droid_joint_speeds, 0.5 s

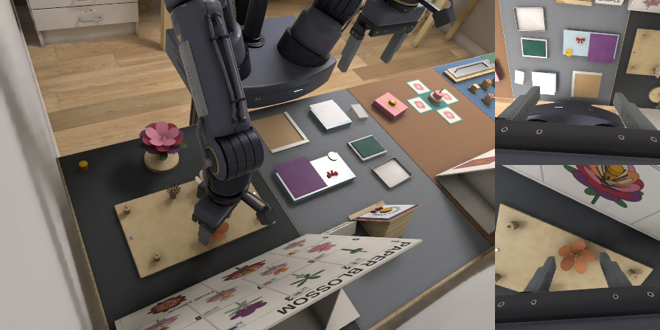R joints 22 36 6 91 -30 50 -28, 489 -358 60, 0 0 -100, 49 -87 0, 65. L joints -44 24 -2 88 -14 82 46, 377 -5 308, 0 0 -100, 0 -100 0, 110. Torso joints 501. Base. Camera 753 -570 677, -47 43 -77, 47 86 20

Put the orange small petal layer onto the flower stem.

[0.01, 0.04, -0.01, 0.01, -0.01, -0.05, 0.01, 0.41, 0.00, 0.00, 0.00, 0.00, 0.00, 0.00, 0.00, 0.00, 0.000, 0.000, 0.000, 0.000]
